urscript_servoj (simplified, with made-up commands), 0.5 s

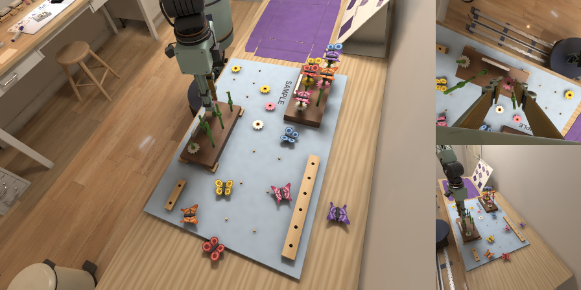R joints -10 39 110 0 31 104, 745 122 946, 0 0 -100, -100 8 0, 35. Torso joints 158. Base. Camera 1292 277 1531, -53 -17 -83, -7 99 -15
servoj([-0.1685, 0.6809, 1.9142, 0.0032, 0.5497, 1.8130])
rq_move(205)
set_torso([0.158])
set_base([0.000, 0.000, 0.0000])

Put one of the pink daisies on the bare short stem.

servoj([-0.1685, 0.6965, 1.9192, 0.0032, 0.5275, 1.8130])
rq_move(209)
set_base([0.000, 0.000, 0.0001])
